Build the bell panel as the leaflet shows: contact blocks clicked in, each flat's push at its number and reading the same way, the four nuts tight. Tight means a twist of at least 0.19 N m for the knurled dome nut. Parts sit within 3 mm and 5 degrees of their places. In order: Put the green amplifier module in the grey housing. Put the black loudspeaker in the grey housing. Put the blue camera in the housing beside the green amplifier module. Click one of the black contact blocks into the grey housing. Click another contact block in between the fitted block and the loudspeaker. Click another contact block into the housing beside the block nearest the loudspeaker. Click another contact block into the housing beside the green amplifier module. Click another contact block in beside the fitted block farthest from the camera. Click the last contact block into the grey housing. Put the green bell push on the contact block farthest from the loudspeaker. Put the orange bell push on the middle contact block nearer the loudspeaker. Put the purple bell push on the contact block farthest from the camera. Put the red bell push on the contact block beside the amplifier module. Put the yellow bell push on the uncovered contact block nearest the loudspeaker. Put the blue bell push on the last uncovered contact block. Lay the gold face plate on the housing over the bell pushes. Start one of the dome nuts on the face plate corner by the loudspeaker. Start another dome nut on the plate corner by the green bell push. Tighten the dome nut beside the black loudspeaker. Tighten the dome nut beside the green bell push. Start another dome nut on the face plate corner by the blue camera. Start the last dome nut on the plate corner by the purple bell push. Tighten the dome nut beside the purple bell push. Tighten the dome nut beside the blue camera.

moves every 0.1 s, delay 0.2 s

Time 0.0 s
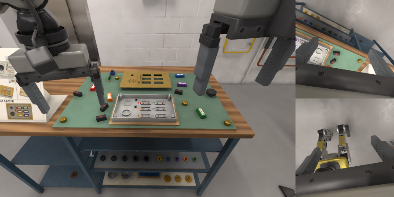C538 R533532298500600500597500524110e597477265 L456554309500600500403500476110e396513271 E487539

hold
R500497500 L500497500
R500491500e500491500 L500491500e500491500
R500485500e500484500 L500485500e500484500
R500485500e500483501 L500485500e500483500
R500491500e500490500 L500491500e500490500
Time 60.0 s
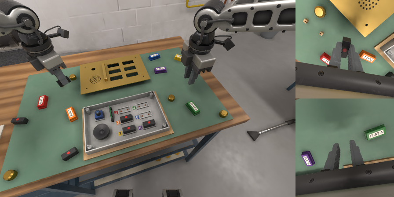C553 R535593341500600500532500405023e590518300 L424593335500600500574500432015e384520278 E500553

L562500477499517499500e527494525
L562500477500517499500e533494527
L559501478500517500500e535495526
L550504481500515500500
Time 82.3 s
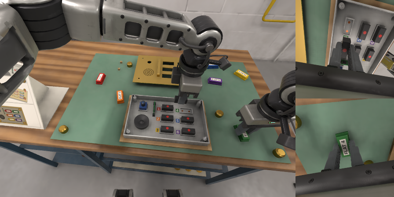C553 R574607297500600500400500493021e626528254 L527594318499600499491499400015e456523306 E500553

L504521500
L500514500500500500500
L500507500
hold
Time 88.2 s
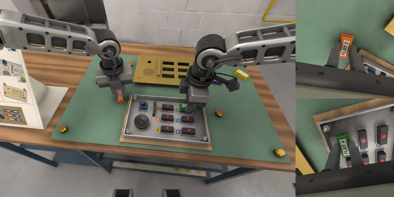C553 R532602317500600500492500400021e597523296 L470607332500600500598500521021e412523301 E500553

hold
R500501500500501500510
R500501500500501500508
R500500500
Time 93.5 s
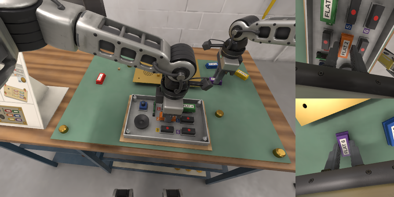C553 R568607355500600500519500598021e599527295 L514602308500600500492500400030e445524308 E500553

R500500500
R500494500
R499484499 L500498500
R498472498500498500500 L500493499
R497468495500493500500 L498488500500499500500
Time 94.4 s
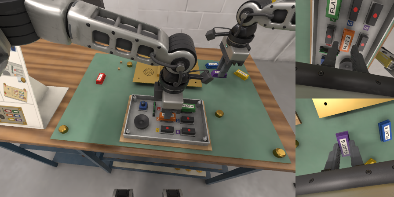C553 R566594351501600500502500600021e602521292 L512596309500600500496500400029e443522307 E500553

R483500474500457500500 L458499531500473500500
R482500473500457501500e506498494 L454500534500470500504
R482500473499457500500e504495495 L451501535500468501500
R481500473499456500500 L451500536500468501500
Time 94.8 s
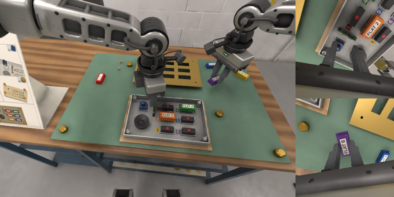C553 R559593341500600500446500584021e605520289 L497594320501600500530500404036e431520306 E500553

R481501473500456500500 L451500536500468500500
R482500474500457500500 L451500536500468500500
R482500474499457500500 L451501536500468500500e480499492
R482500474499457500500 L452500536500468500503
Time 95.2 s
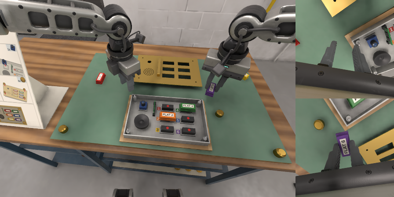C553 R552592329501600501406500534021e607519287 L476594335500600500570500429036e416520302 E500553

R482501473500457501500 L453500535501469500500
R482500472500456501500e497498502 L457503531500472501500
R482500473500456500500e495495504 L465508525500478501500
R482500474500457500500 L476512518500484500500
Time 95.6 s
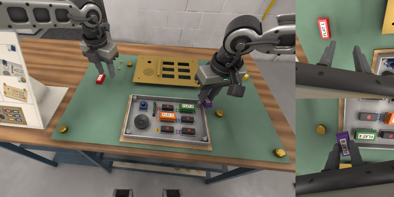C553 R544593318500600500404500471021e607519287 L455594349501600500595499468039e408520298 E500553

R482500473499457500500 L486512511501491500500
R482500474499457500500 L494508505501496501500
R483501475500459500500 L498505501
R485503477500463500500 L500501500500500500500
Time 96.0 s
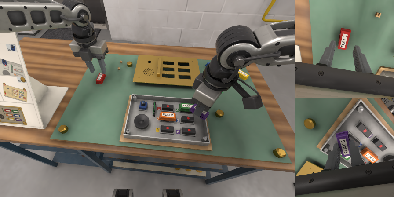C553 R537592306500600500441500419021e605518289 L446598356500600500599500488039e407523298 E500553

R488508482499471500500e491501509 L500500500
R492513488499481500500e492504508
R496513493500490500500e495506505
R498510497e498504503
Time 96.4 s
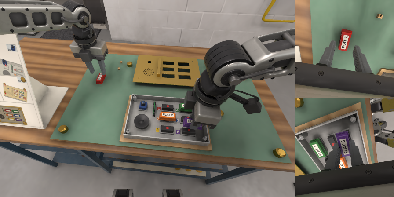C553 R531595297500600500486500401021e600518293 L446599356500600500599500489039e407524298 E500553

R499505500500499501500
hold
hold
hold
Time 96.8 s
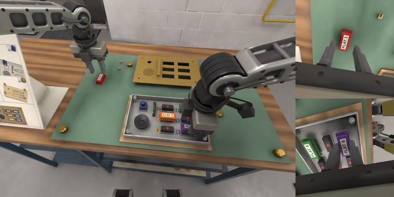C553 R530599296500600500492500400021e599520295 L446599356500600500599500489039e407524298 E500553

R500501499 L500504500
R500503499 L500509500500499500500
R500504500 L500514500
R500504501 L500516500
R500505500 L500514500
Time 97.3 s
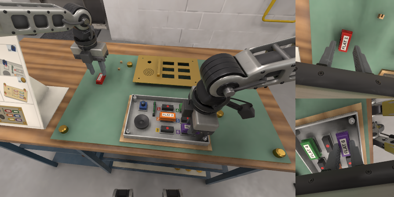C553 R530599296500600500492500400021e599521295 L446601356500600500599500489039e408525299 E500553

R500505500 L501510500500500500461
R500504500 L501506500
R500503500 L500502500
R500502500
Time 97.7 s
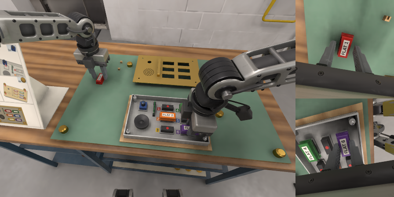C553 R530601296500600500492500400021e598522295 L446607356500600500599500489039e409528299 E500553

R500501500
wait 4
R500501500500500500510
R500501500500500500508
hold
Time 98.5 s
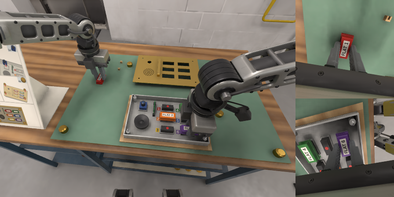C553 R530602296500600500492500400021e598522295 L446607356500600500599500489021e409528299 E500553

hold
R500496500 L500497500
R500490500 L500491500
R502484502500503500500 L502481499500501500500
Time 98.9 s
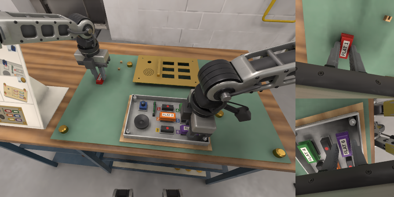C553 R530602296500600500492500400029e598523295 L446607356500600500599500489021e409528299 E500553

R505480505500508500500 L504471498500503500500
R511483510500517499503 L511469493500507500500
R517492516500527499500 L522476487500514500500
R522499522500536500503e517499485 L534486481500522500500
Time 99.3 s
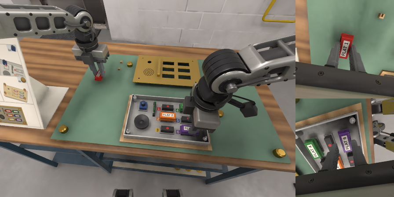C553 R531596297500600500487500401029e600520293 L446600356500600500599500488021e408525298 E500553

R526501525500542500500e517500484 L545495476500528500500
R528500526500544500500e515500484 L551499471499532500500
R529500527500545500500 L553500470499535500500
R529500527500546500503 L554500470500535500500
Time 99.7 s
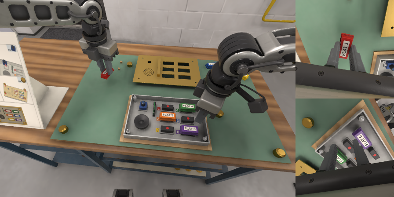C553 R540594306500600500441500419035e607519287 L460593348500600500591500459021e410520299 E500553

R528500527500545500500 L554501469500535500500e531497510
R528500526500545499500 L554501469500535500500
R528500526500545499500 L554500469500535499500
R528500527501546500500 L553500470499533499500
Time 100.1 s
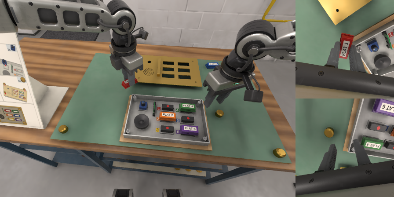C553 R552594317500600500404499474038e612520282 L483593336499600500559500419021e421520304 E500553

R529500527501546500500e502498497 L549501472499531500500
R529500527500545500500 L541505477500527500500
R528499527500545499500 L531511483500520499500
R527500527500545499500 L519514490500512499500
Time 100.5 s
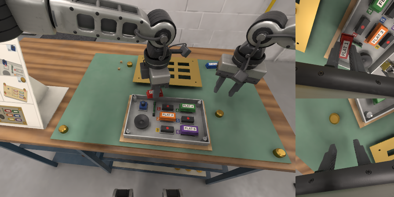C553 R564594329500600500409500540038e614521280 L506593324500600500513500401021e438521307 E500553

R528500527500545500500 L508513495500506500500
R528500527500545500500 L502508498
R528500527500546499500 L501504500
R528500527501546499500e491499511 L500501500
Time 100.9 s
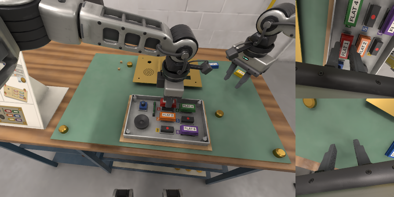C553 R576594341500600500453500588038e612521281 L515598319500600500492500400021e446524307 E500553

R528500527501545500500
R528499527501545500500
R527500526500545500500
R525503523500540499500
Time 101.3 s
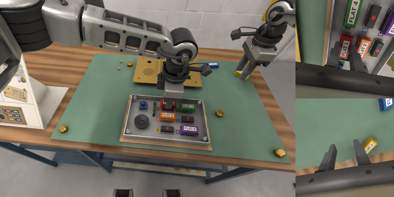C553 R588594353500600500519500598038e609522286 L515599318500600500492500400021e446525308 E500553

R521508520500533499500
R515512514500523500500
R508513508501513500500
R503509503501506500500
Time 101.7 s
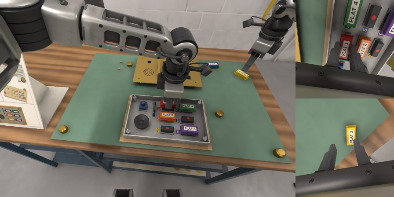C553 R598595363500600499571500571038e602525293 L515599318500600500492500400021e446525308 E500553

hold
hold
hold
R501500500
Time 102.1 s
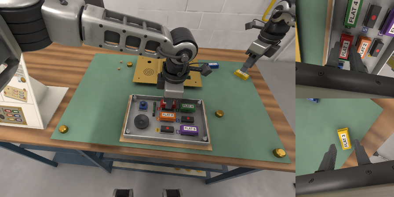C553 R600599365500600500579500561038e599528295 L515599318500600500492500400021e446525308 E500553

hold
hold
R500505500 L500501500
R500510500 L500503500
R500514500 L500505500
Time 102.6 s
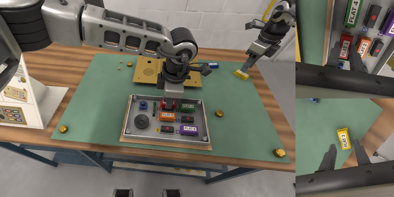C553 R600599365500600500579500561038e600528294 L515599318500600500492500400021e446525308 E500553

R500515501 L500505500
R500514500 L500505500
R500511500500500499462 L500505500
R500506500 L500504500
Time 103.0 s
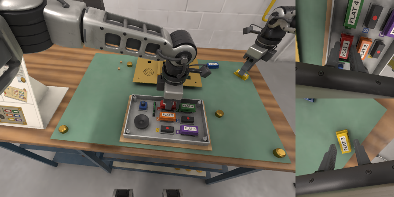C553 R600604365500600500579500561038e598531295 L515601318500600500492500400021e447526308 E500553

L500503500
hold
hold
L501502500500500500510
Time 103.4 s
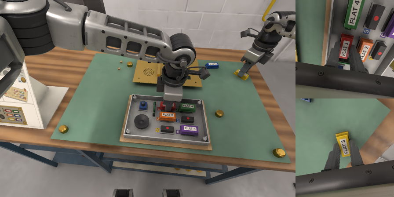C553 R600607365500600500579499561021e598532296 L515602319500600500492500400021e447527308 E500553

L501502500500500500508
hold
hold
R500499500
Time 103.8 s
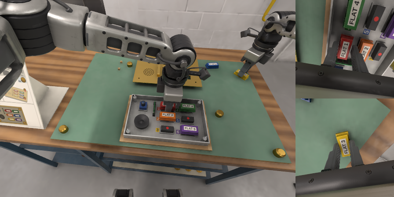C553 R600607365500600500579500561021e598532296 L515603318500600500492500400029e447527308 E500553

R500493500
R499481499500498500500 L500496501
R498469497500496500500 L499490500
R493468494500491501500 L496483500
R486476490500482501500 L491478501
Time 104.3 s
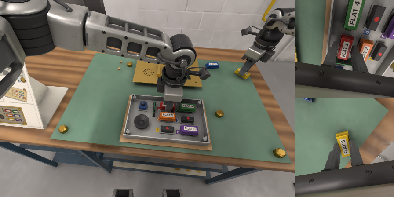C553 R600603365501600500578500562021e599530295 L515602318500600500492500400029e447526307 E500553

R478487484500472500500 L481480504
R471495479499464500500e512488487 L468489506
R468499476499459500500 L455496509
R466500475500456500500 L446499511
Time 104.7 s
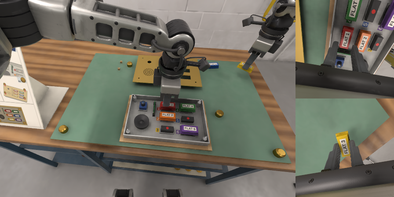C553 R594593360500600501560500580021e604523290 L511594319500600500492500400029e442522307 E500553

R466500474500456500500 L441500512
R466500474499456500500 L439500511e447496484
R466500475499456500500 L443500510e453496482
R466500475500456500500 L450500509e461497482
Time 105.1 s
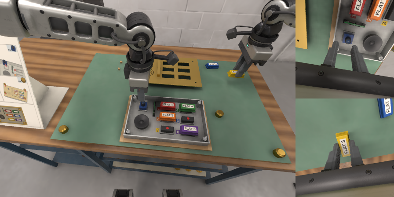C553 R581593350500600501501499600021e609521285 L489593323500600500492500400029e422520304 E500553

R466500475500456501500 L462501507
R466500474499456501500 L475501505
R466501474499457500500 L486500503
R467500475500457500500
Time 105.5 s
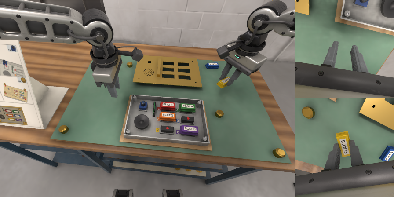C553 R566593339500600501440500580021e610520284 L468593326500600500492500400029e405519296 E500553

R466500475500456500500e492496508
R466500475499456500500e490494510
R466500475499456500500
R466500475500456501500
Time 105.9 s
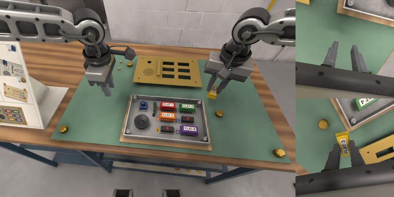C553 R552593327500600500404500527021e608519286 L464593327500600500492500400029e402519295 E500553

R466501474500456501500
R466500474500456500500
R466500475500456500500e478496517
R466500475499456500500e475496518
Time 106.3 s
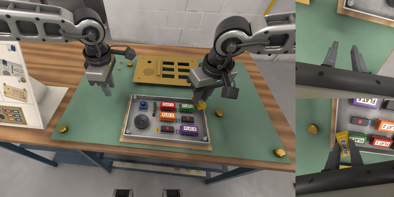C553 R538593316500600500407500463021e602519291 L464593327500600500492500400029e403519295 E500553

R467500475499457500500e475497517
R468500476500459501500e473499516
R472504479500464501500
R479510484500472500500
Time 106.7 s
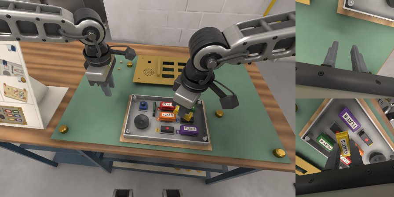C553 R523593305501600500449500414021e592517299 L464593327500600500492500400029e403519295 E500553

R486513490500482500500
R493512495499491500500
R498509498
hold
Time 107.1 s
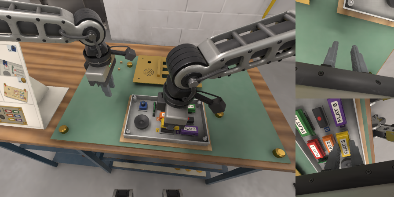C553 R514596298500600500489500401021e582519304 L464593327500600500492500400029e403519295 E500553

hold
hold
R500501501
R500503501
R499505501
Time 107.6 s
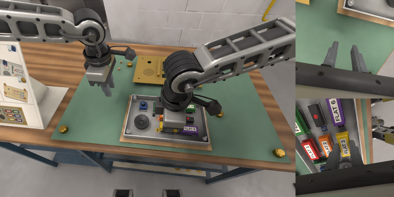C553 R513599297500600499492500400021e581521304 L464593327500600500492500400029e403519295 E500553

R499505500
R500505500
R500505500
R500504500
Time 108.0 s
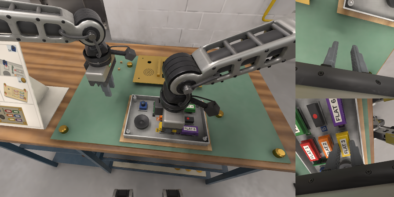C553 R513600298500600500492500400021e581522305 L464593327500600500492500400029e403519295 E500553

R500503500
hold
hold
R500502500500499500510
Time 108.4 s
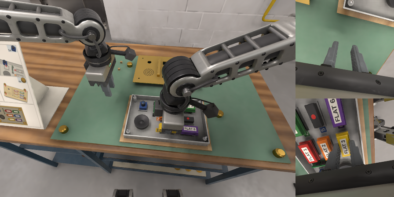C553 R513602298500600500492500400021e581523305 L464593327500600500492500400029e403519295 E500553

R500502500500499500508
R500501500500500500500
hold
R500497500
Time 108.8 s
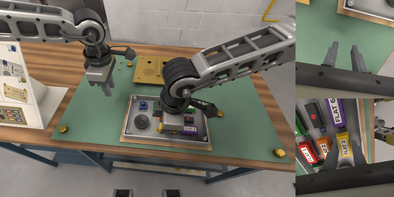C553 R513602298500600500492500400029e581523305 L464593327500600500492500400029e403519295 E500553

R500494500
R500488500
R500482500
R500481500
R500486500
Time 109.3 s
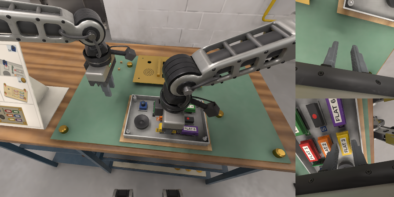C553 R513600298500600500492500400029e581522304 L464593327500600500492500400029e403519295 E500553

R500492500
hold
R500499500
hold
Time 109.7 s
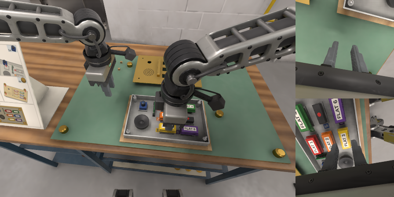C553 R513594298500600500492500400029e582518304 L464593327500600500492500400029e403519295 E500553

hold
B500500505
B500500518
B500500532
L498500500 B500500537
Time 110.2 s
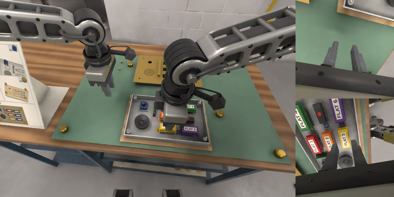C553 R513593298500600500492500400029e582518303 L464593327500600500492500400029e403519296 E500553

B500500528
L500500500
L502500500
hold
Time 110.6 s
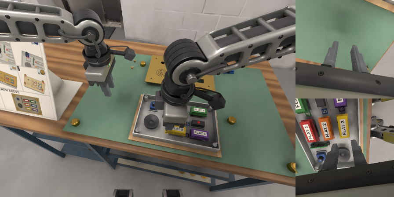C553 R513593298500600500492500400029e583518303 L464593327500600500492500400029e403519295 E500553

hold
R500500500
hold
hold
hold
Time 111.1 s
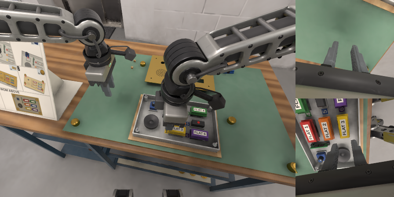C553 R513593298500600500492500400029e582518304 L464593327500600500492500400029e403519295 E500553

R503500504500504500500
R508500508500510500503
R517500516500519500500
R524500523501528500500
R530500529501536500500
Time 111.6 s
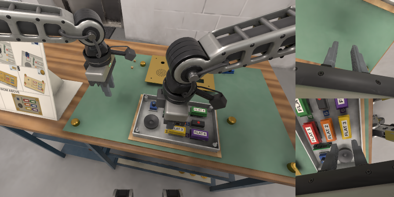C553 R515593299500600500485500401032e584518303 L464593327500600500492500400029e403519295 E500553

R534500533500540500505
R537500535500542500500e525499483
R537500536500543500500
R536500536500544500500
